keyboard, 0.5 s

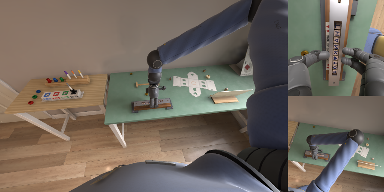R 60 657 461, 0 100 -2, 12 -2 -99, 32, tips 0 -28 159, 15 26 160, -15 26 160. Base. Camera 1502, 0 78 62, 100 0 0

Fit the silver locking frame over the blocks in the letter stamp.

> f9 x15
